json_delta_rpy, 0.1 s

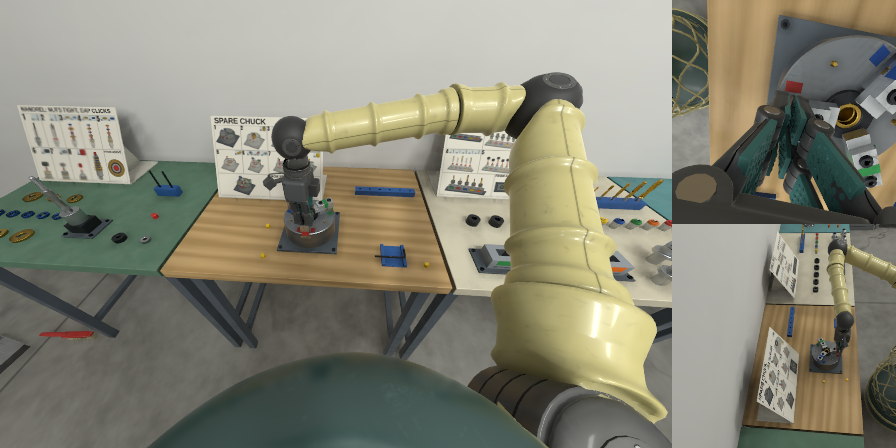R 596 -52 991, 0 0 -100, 90 -44 0, 3. Base. Head -15 45. Camera 129 -22 1427, 68 -18 -71, -26 -97 0

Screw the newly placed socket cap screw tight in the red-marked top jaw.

{"arm": {"position": {"x": 0.1, "y": 0.3, "z": -0.2}, "rotation": {"roll": 0.1, "pitch": 0.0, "yaw": -6.3}, "grip": 0.00}}
